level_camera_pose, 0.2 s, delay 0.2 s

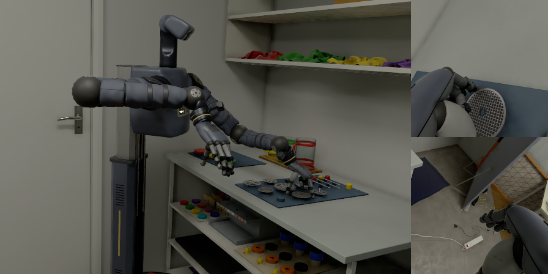R 50 325 1251, 0 100 0, 68 0 -73, 96, tips 15 -12 123, 21 106 124, 4 106 125, -13 107 122, -28 104 102. L 425 540 1704, 0 100 0, -95 0 30, 61, tips 15 6 124, 15 -97 126, 6 -43 74, -10 -40 66, -21 -39 60. Base. Camera 565, 1 19 98, 100 -5 0
R513581563500600500568500427096t500500500i500500500m500500500r500500500l500500500 L606635676500600500405500530061t500500500i500500500m500500500r500500500l500500500 B500500500

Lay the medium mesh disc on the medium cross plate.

L606635676500600500405500530054t500493500i500499499m500500501r500500501l500500501
